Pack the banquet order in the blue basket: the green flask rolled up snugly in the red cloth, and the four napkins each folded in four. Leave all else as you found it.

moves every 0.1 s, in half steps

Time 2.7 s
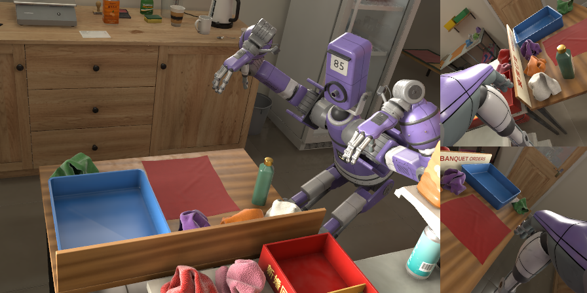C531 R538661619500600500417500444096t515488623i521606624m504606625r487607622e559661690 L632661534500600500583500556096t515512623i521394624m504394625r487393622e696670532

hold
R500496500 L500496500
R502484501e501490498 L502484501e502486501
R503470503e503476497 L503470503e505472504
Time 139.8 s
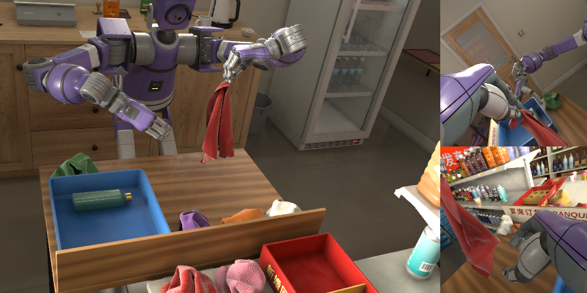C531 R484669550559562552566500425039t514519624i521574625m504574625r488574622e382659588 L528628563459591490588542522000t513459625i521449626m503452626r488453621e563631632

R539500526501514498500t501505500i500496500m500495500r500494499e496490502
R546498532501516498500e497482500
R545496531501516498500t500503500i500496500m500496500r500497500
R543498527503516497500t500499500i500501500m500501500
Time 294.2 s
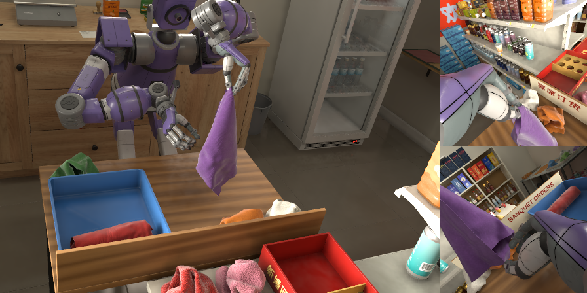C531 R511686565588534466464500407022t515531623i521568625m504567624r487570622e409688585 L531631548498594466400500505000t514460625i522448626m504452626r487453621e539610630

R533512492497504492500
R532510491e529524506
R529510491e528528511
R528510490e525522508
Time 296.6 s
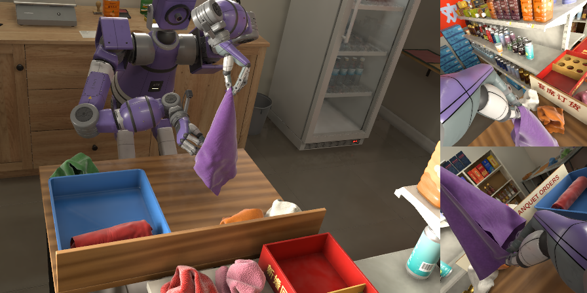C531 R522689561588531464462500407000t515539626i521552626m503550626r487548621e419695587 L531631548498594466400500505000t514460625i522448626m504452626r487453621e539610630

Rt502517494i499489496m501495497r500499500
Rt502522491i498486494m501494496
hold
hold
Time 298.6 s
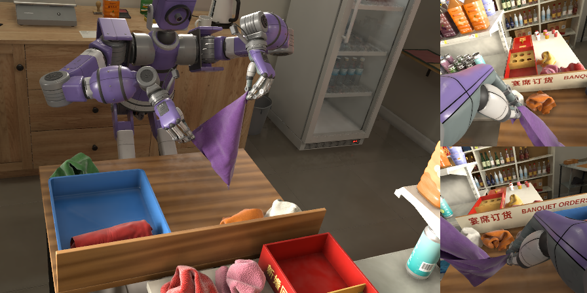C531 R506678558568574504509497400000t513541625i520552626m504549625r487547621e398665581 L547641565476594478434501575000t514459625i522449626m504452626r487453621e579625655

R489456501492478530500 L516518530503524497500
R490452502492478530500e515442492 L516520530503524497500
R492448503492478530500 L518520531503526497500
R492442503494478532500 L516522533503526497500
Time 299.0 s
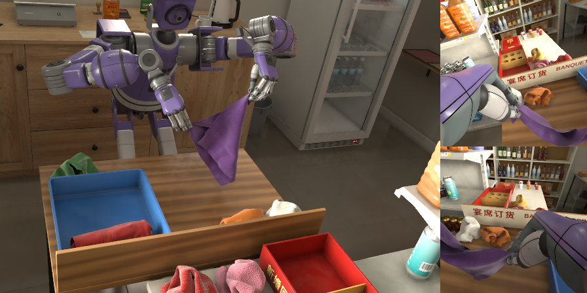C531 R503669558549587509525496403000t513541625i520552626m504549625r487547621e401654579 L550645572475595484449501586000t514459625i522449626m504451626r487453621e584629662

R493442505494478532500 L514522533503524497500
R495436506492478530500 L514522533503524497500
R496436507492480530500 L512522535503524497500
R499438507494480529500 L512520532503522497500
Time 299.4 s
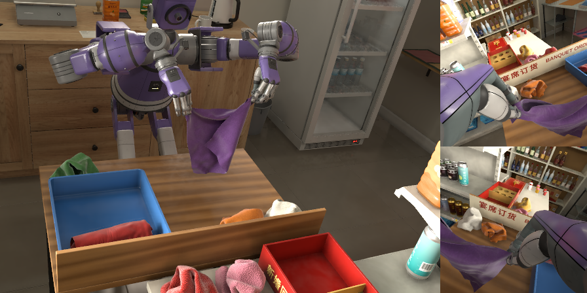C531 R501656559527596510540498408000t513541625i520552626m504550625r487547621e408643578 L553650579475596490464501593000t514459625i522449626m504451626r487453621e588634669

R499460504494488519500 L506512521503516497500
R499484502 L502504507
hold
hold
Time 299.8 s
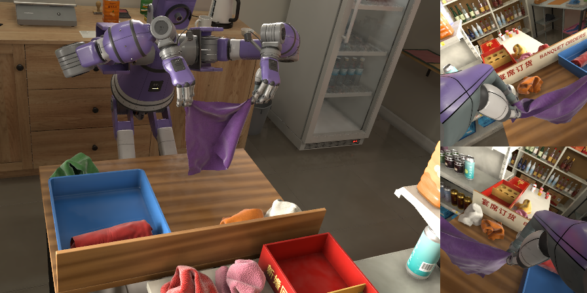C531 R500651560519598509545500411000t513541625i520552626m504550625r487547621e412638578 L554651582475597493471500596000t514459625i522449626m504451626r487453621e589636671

hold
hold
L500500500
hold
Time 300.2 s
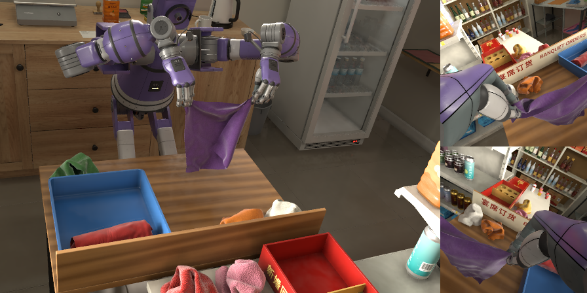C531 R500651560519598509545500411000t513541625i520552626m504550625r487547621e412638578 L554651582475597493471500596000t514459625i522449626m504451626r487453621e589636671

hold
hold
hold
hold
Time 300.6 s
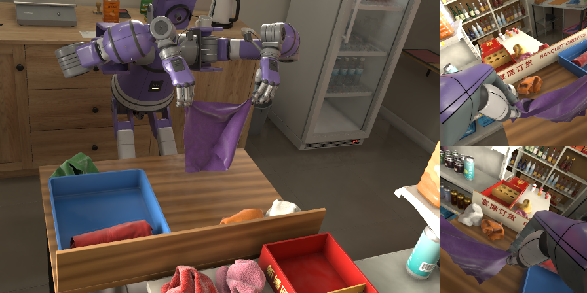C531 R500651560519598509545500411000t513541625i520552626m504550625r487547621e412638578 L554651582475597493471500596000t514459625i522449626m504451626r487453621e589636671

hold
hold
hold
hold
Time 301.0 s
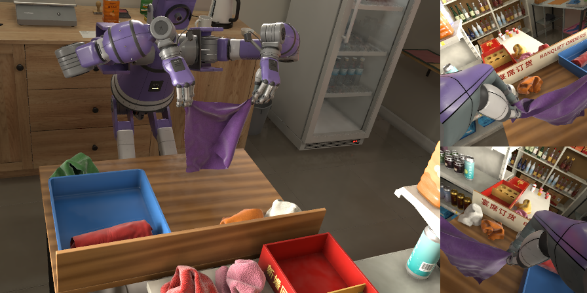C531 R500651560519598509545500411000t513541625i520552626m504550625r487547621e412638578 L554651582475597493471500596000t514459625i522449626m504451626r487453621e589636671

hold
hold
hold
hold
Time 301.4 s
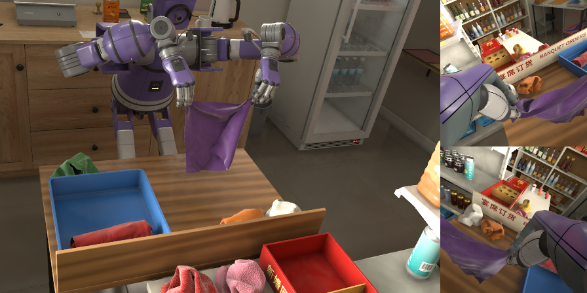C531 R500651560519598509545500411000t513541625i520552626m504550625r487547621e412638578 L554651582475597493471500596000t514459625i522449626m504451626r487453621e589636671

hold
hold
hold
hold
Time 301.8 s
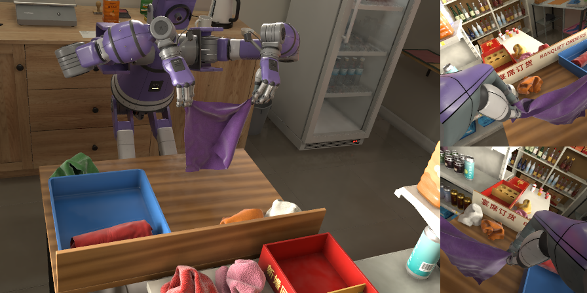C531 R500651560519598509545500411000t513541625i520552626m504550625r487547621e412638578 L554651582475597493471500596000t514459625i522449626m504451626r487453621e589636671

hold
hold
hold
hold
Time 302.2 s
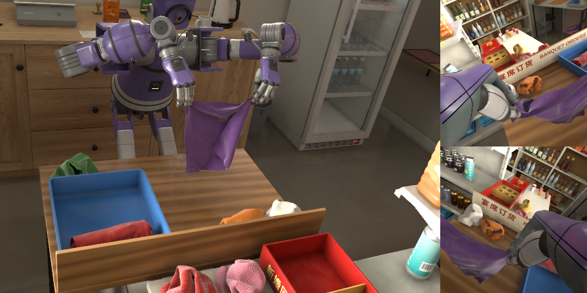C531 R500651560519598509545500411000t513541625i520552626m504550625r487547621e412638578 L554651582475597493471500596000t514459625i522449626m504451626r487453621e589636671

hold
hold
R508488494500496503500 L501526496495500515500
R518478489499494504500 L501552490492500528500
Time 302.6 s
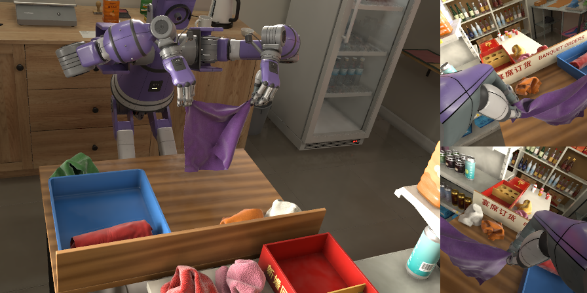C531 R500651560518598509546500411000t513541625i520552626m504550625r487547621e413638578 L553653581472596491471500596000t514459625i522449626m504451626r487453621e589637672

R523472486498492506500 L502566486491500535500
R523472486496492505500 L497562482490500533500
R520472486496492505500 L491558479490500533500e506538524
R522470487496494505500 L489556480488500535500e506536518
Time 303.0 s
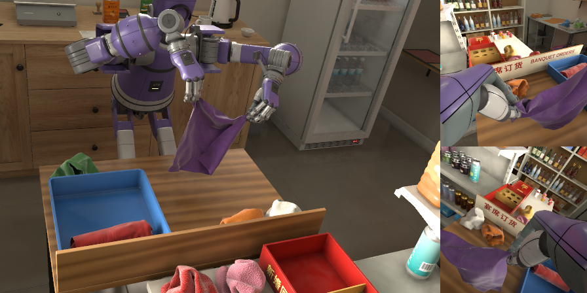C531 R505644556514599508551500414000t513541625i520552626m504550626r487547621e419634578 L552667577448584485471500596000t514459625i522449626m504451626r487453621e592647677

R523472486498494506500 L487554478488498535500e505534515
R525472487e532476506 L486550477488496532500
R523474488497496503500e530474508 L478548473490494533500
R523470488496496502500 L471544469488494532500
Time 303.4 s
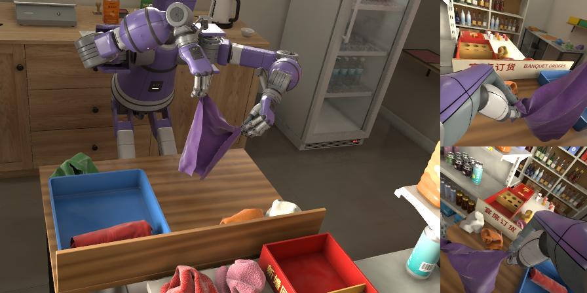C531 R510638554510599507554500416000t513541625i520552626m504550626r487547621e426629579 L547676571430567477469500595000t514459625i522449626m504451626r487453621e593653678

R523474488497498503500 L465546467488492532500
R525472487497498503500 L462542462488492532500
R525474487497498503500 L456540459490492533500
R523476488497498503500 L455534461489494531500
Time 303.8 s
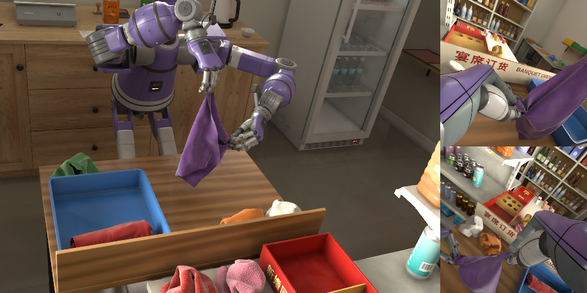C531 R515633551508600506555500417000t513541625i520552626m504550626r487547621e434625581 L538684563418548468464500593000t514459625i522449626m504451626r487453621e592661674

R514484493 L471520475491496519500
L489508491
hold
hold
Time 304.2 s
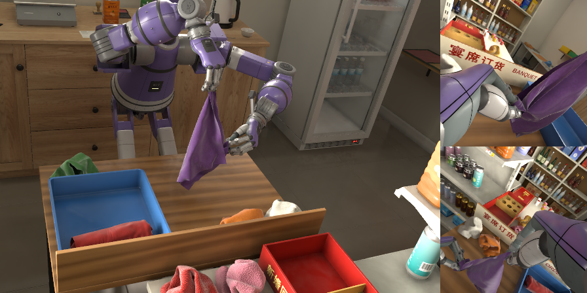C531 R516631550507600505555500417000t513541625i520552626m504550626r487547621e436623582 L536686561416542466463500593000t514459625i522449626m504451627r487453621e591664671

hold
Lt503480492i498512495m501506496r500499501
Lt502491496i499504498m500498498r500493501
Lt502508499i500489501m500486499r499486501
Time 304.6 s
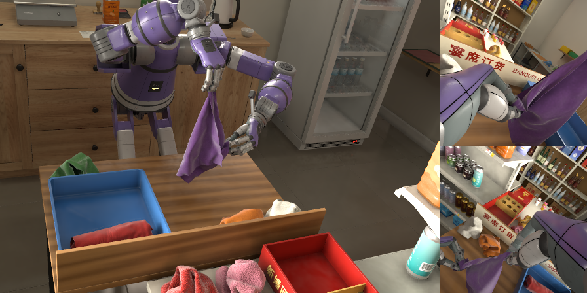C531 R516631550507600505555500417000t513541625i520552626m504550626r487547621e436623582 L536686561416542466463500593000t513459625i521448626m504448626r487449622e591664671

Lt502519500i500481501m500481500r500478500
Lt502521500i500480499m501485499
Lt500513500i500488499m500489500r501489499
Lm500495500
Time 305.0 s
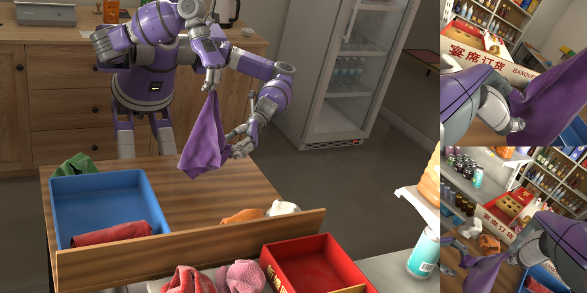C531 R516631550508600505555500417000t513541625i520552626m504550626r487547621e436623582 L536686561416542466463500593034t515478624i521428625m504429625r487429621e591664671

Li500499500r500498500
hold
hold
hold
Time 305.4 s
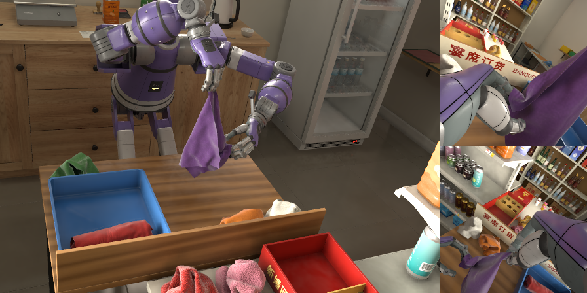C531 R516631550508600505555500417000t513541625i520552626m504550626r487547621e436623582 L536686561416542466463500593036t515479624i521428625m504428625r487428622e591664671

hold
hold
hold
L503500500
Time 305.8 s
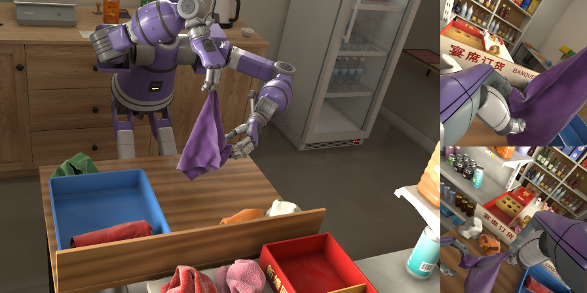C531 R516631550507600505555500417000t513541625i520552626m504550626r487547621e436623582 L536686561416542466463500593036t515479624i521428625m504428625r487428622e591664671

L515498507500500503500
L528496514
L537494519499500504500
L537494519
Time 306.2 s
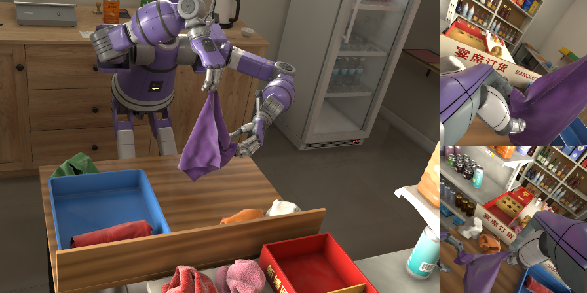C531 R516631550508600505555500417000t513541625i520552626m504550626r487547621e436623582 L541685564415540466463500593036t515479624i521428625m504428625r487428622e591665674

L537494519497500503500
L535494517497500503500
L535496517499500504500
L532496515
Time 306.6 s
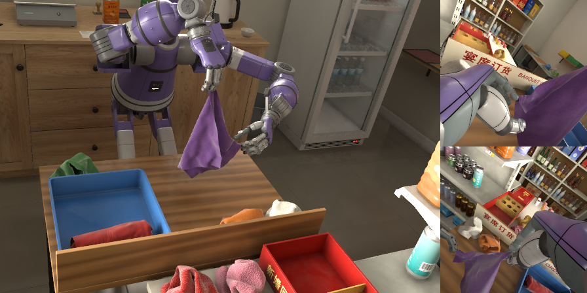C531 R516631550508600505555500417000t513541625i520552626m504550626r487547621e436623582 L549683567414538465463500593036t515479624i521428625m504428625r487428622e592668680

L521496510499500502500
hold
hold
hold
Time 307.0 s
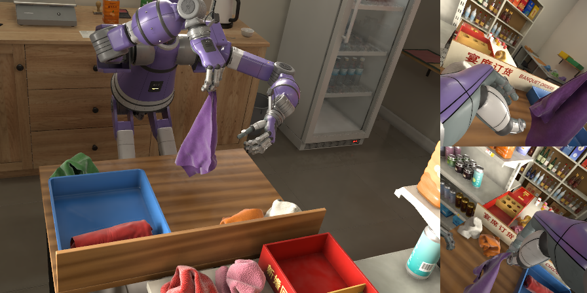C531 R516631550508600505555500417000t513541625i520552626m504550626r487547621e436623582 L550683568414538465463500593036t515479624i521428625m504428625r487428622e592668682

hold
hold
hold
hold
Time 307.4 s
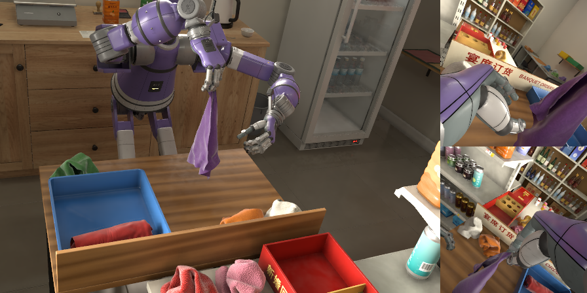C531 R516631550507600505555500417000t513541625i520552626m504550626r487547621e436623582 L550683568414538465463500593036t515479624i521428625m504428625r487428622e592668682

hold
hold
hold
hold
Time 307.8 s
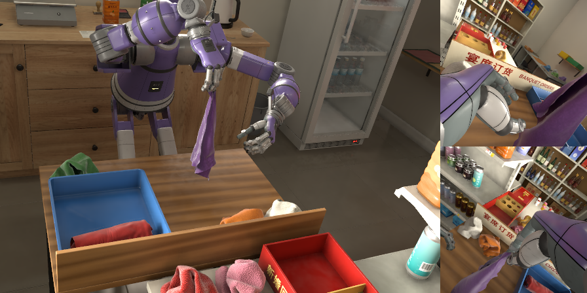C531 R516631550507600505555500417000t513541625i520552626m504550626r487547621e436623582 L550683568414538465463500593036t515479624i521428625m504428625r487428622e592668682

hold
hold
hold
hold
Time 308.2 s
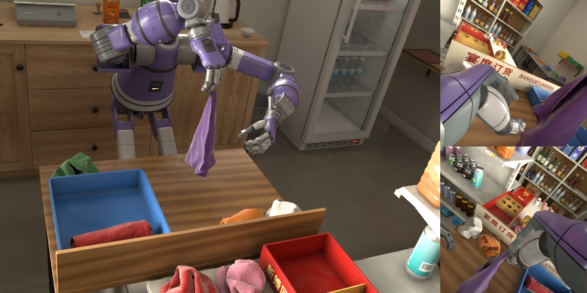C531 R516631550507600505555500417000t513541625i520552626m504550626r487547621e436623582 L550683568414538465463500593036t515479624i521428625m504428625r487428622e592668682

hold
hold
hold
hold
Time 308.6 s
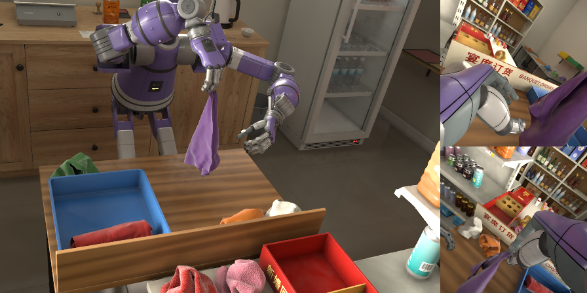C531 R516631550507600505555500417000t513541625i520552626m504550626r487547621e436623582 L550683568414538465463500593036t515479624i521428625m504428625r487428622e592668682

hold
hold
hold
hold
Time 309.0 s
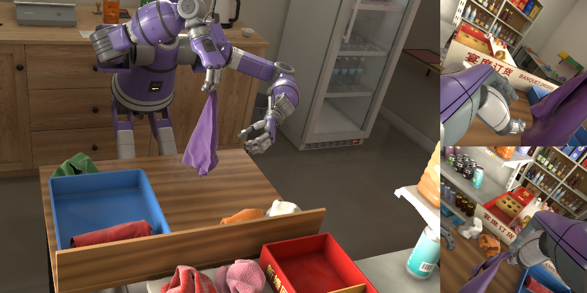C531 R516631550507600505555500417000t513541625i520552626m504550626r487547621e436623582 L550683568414538465463500593036t515479624i521428625m504428625r487428622e592668682

hold
hold
hold
hold
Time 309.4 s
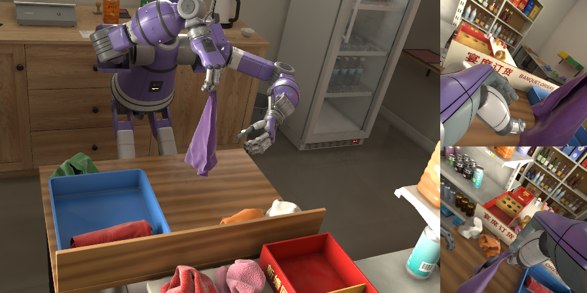C531 R516631550507600505555500417000t513541625i520552626m504550626r487547621e436623582 L550683568414538465463500593036t515479624i521428625m504428625r487428622e592668682

hold
hold
hold
hold
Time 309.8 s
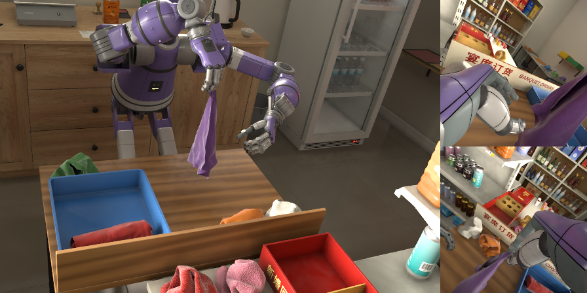C531 R516631550507600505555500417000t513541625i520552626m504550626r487547621e436623582 L550683568414538465463500593036t515479624i521428625m504428625r487428622e592668682

hold
hold
hold
hold
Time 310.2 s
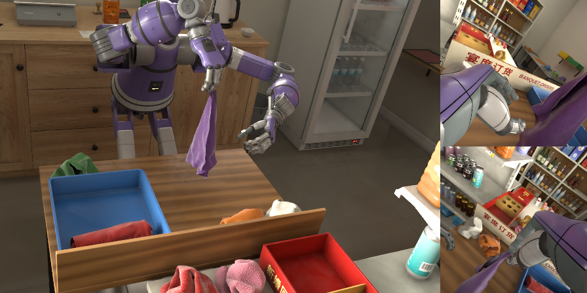C531 R516631550507600505555500417000t513541625i520552626m504550626r487547621e436623582 L550683568414538465463500593036t515479624i521428625m504428625r487428622e592668682

hold
hold
hold
hold
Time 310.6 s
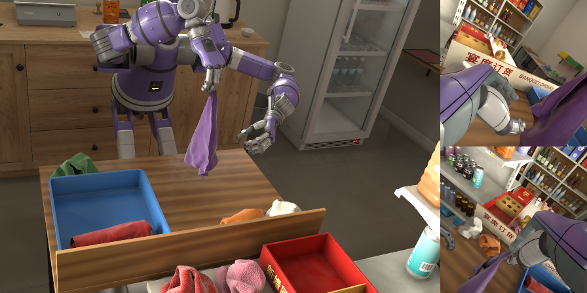C531 R516631550507600505555500417000t513541625i520552626m504550626r487547621e436623582 L550683568414538465463500593036t515479624i521428625m504428625r487428622e592668682

hold
hold
hold
hold
L496496505502488501500t500496500i500503500m500504500r500504500
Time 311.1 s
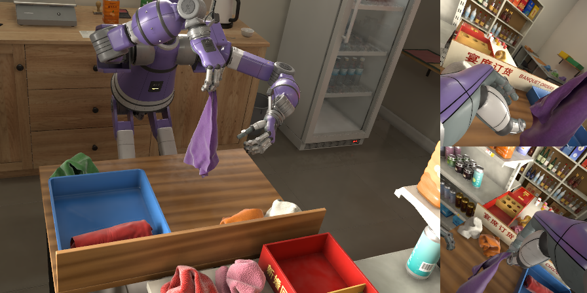C531 R516631550507600505555500417000t513541625i520552626m504550626r487547621e436623582 L550683568414538465462500592035t515479624i521428625m504428625r487428622e592668682

L492492509502476501500t500497500i500501500m500501500
L490486512499474502500t500492499i500505499m500502499
L488488511499480502500t499500500i500501500m500501500
L486490507499484502500t500495499i500503500m500503500e502486513
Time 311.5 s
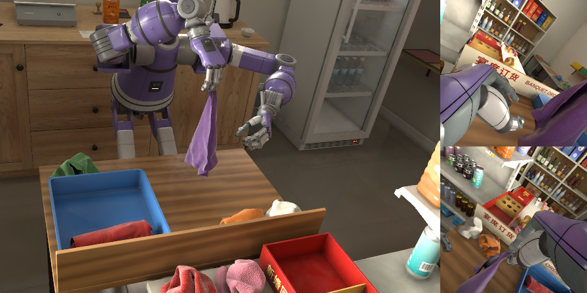C531 R516631550507600505555500417000t513541625i520552626m504550626r487547621e436623582 L548681570421537451447500585027t515474624i521431625m504431625r487432622e593661686

L486490504499484502500t500501500i500500501m500501500e501502508
L485488503499480502500t500496500i500502500e497524503
L482486503499472502500t500502501i499500500
L479480500499466502500i500501500
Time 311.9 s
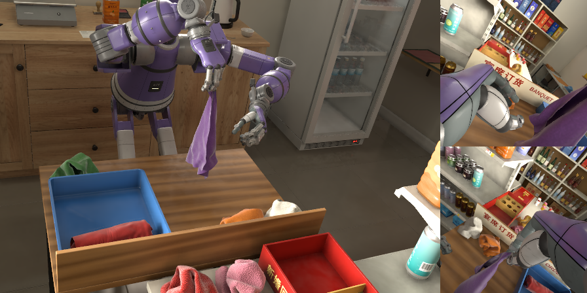C531 R516631550507600505555500417000t513541625i520552626m504550626r487547621e436623582 L545678570430536439434500575025t515472624i521433625m504432625r487432622e593664687

L474476496497462503500m500501500
L471474494497464503500t500501500
L468474491497466503500
L465476488497466500500
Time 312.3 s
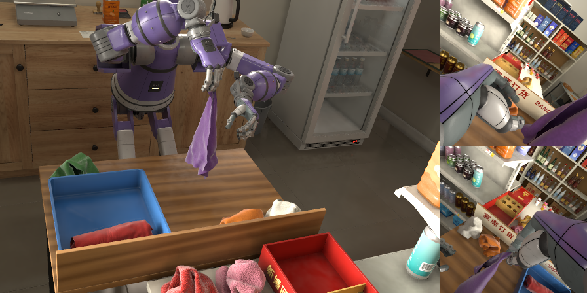C531 R516631550507600505555500417000t513541625i520552626m504550626r487547621e436623582 L540673568447534422417500556026t515474624i521433626m504433625r487432622e591671679

L459474483497466500500e473524405
L455474479496468502500e463516393
L449474474497468503500
L453478478499470502500
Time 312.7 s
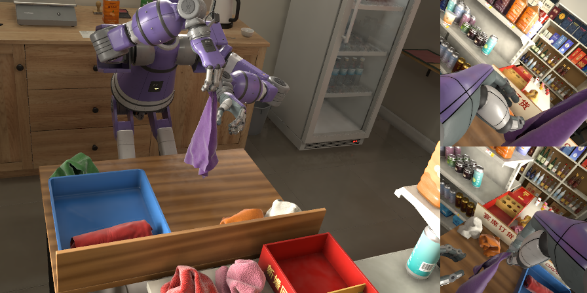C531 R516631550507600505555500417000t513541625i520552626m504550626r487547621e436623582 L531667563466531411407499536026t515474624i521433626m504433625r487432622e584675658

L472486486500482500500
L491496495
hold
hold
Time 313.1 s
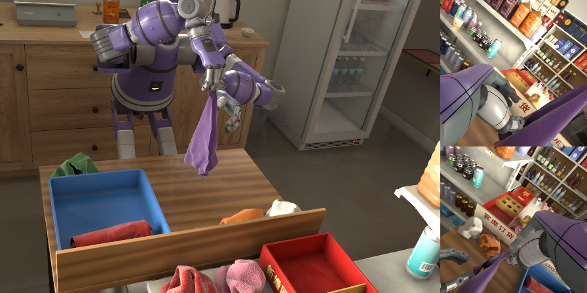C531 R516631550507600505555500417000t513541625i520552626m504550626r487547621e436623582 L529666562470531410405500531026t515474624i521433626m504433625r487432622e579676649

hold
hold
hold
hold
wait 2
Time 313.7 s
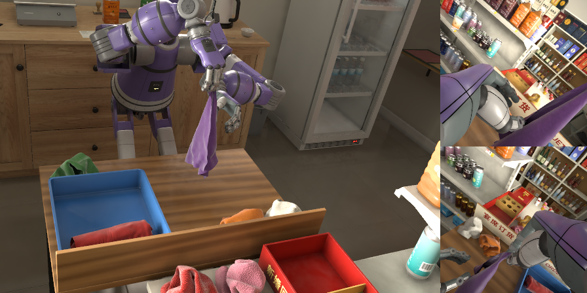C531 R516631550507600505555500417000t513541625i520552626m504550626r487547621e436623582 L529666562470531410405500531026t515474624i521433626m504433625r487432622e579676649

L497498492
L496498483
L494498479
L494498479
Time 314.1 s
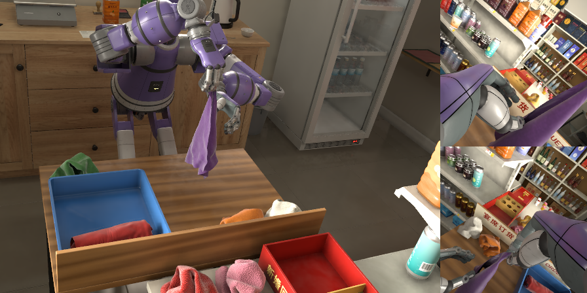C531 R516631550507600505555500417000t513541625i520552626m504550626r487547621e436623582 L528666559470531410405500531026t515474624i521433626m504433625r487432622e577676647

L496498480
L499498480
L500498479
L501500480e494496492
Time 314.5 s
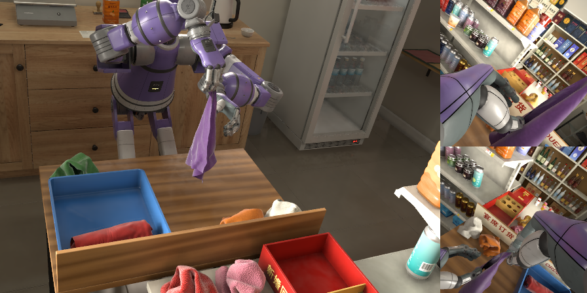C531 R516631550507600505555500417000t513541625i520552626m504550626r487547621e436623582 L528665555470531410405500531026t515474624i521433626m504433625r487432622e576676645

L501500480e498492493
L501500480
L503502479
L504502480
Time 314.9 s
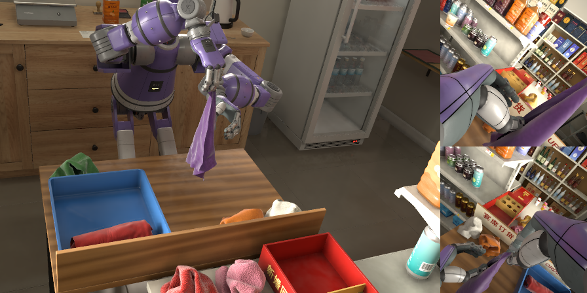C531 R516631550507600505555500417000t513541625i520552626m504550626r487547621e436623582 L528666550470531410405500531026t515474624i521433626m504433625r487432622e575675643

L503500487
L501500496
hold
hold
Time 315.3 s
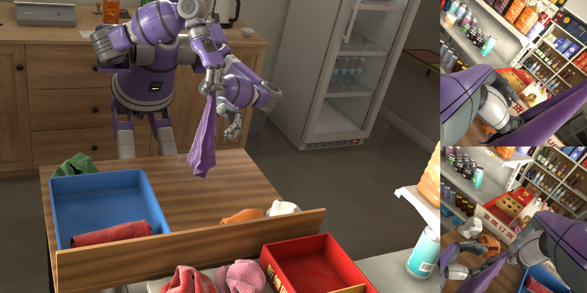C531 R516631550507600505555500417000t513541625i520552626m504550626r487547621e436623582 L528666549470531410405500531026t515474624i521433626m504433625r487432622e574675643

hold
hold
hold
hold
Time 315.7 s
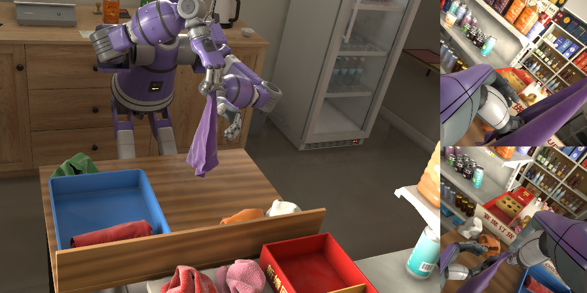C531 R516631550507600505555500417000t513541625i520552626m504550626r487547621e436623582 L528666549470531410405500531026t515474624i521433626m504433625r487432622e574675643

hold
hold
hold
hold
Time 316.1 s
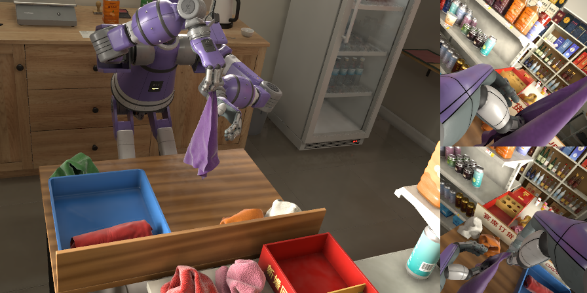C531 R516631550507600505555500417000t513541625i520552626m504550626r487547621e436623582 L528666549470531410405500531026t515474624i521433626m504433625r487432622e574675643

hold
hold
hold
hold
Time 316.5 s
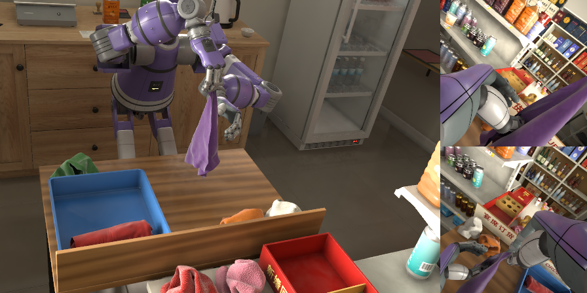C531 R516631550507600505555500417000t513541625i520552626m504550626r487547621e436623582 L528666549470531410405500531026t515474624i521433626m504433625r487432622e574675643

hold
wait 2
L500510500
L502522501
L503528503
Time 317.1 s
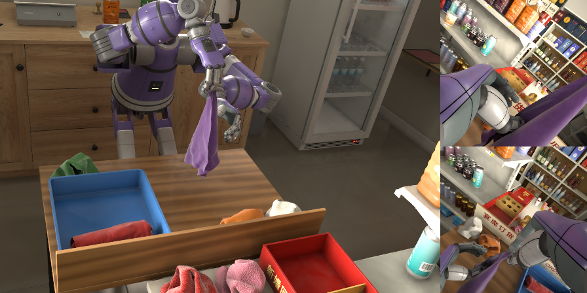C531 R516631550507600505555500417000t513541625i520552626m504550626r487547621e436623582 L528668549470531410405500531026t515474624i521433626m504433625r487432622e574677643

L502526504
L500526503
L500528503e501510508
L500528503e503506508
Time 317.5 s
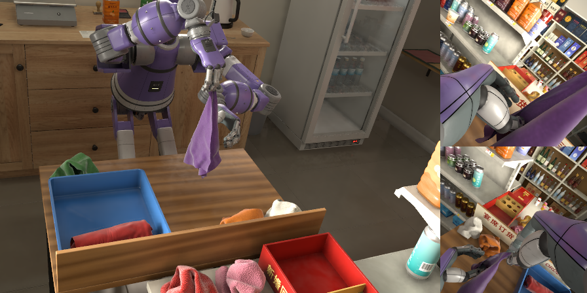C531 R516631550507600505555500417000t513541625i520552626m504550626r487547621e436623582 L529673550470531410405500531026t515474624i521433626m504433625r487432622e575680645

L502526504
L502526504
L502526504
L500526506
